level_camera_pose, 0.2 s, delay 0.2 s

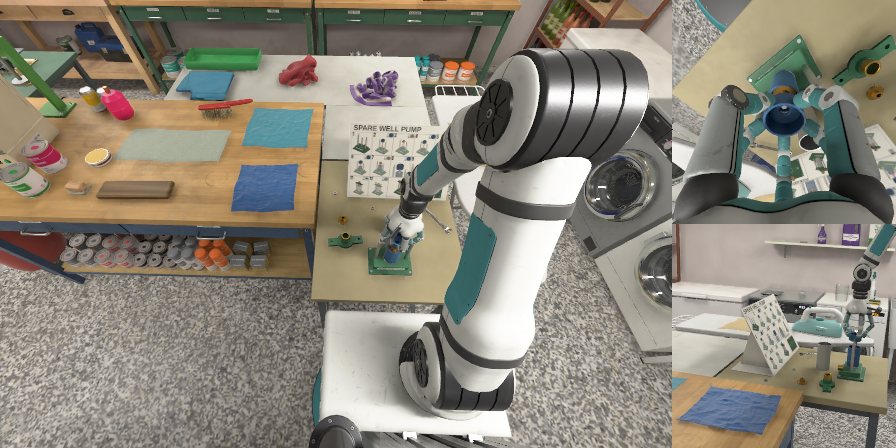R 200 757 428, 0 100 0, 2 0 100, 48, tips 0 -31 147, 30 -10 146, 19 27 146, -19 26 147, -30 -10 147. Base. Camera 938, 0 84 54, 100 0 0
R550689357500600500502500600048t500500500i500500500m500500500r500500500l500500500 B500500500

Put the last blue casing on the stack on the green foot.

R550694357501600500502500600033t500510497i490503496m492489495r507487495l514505495
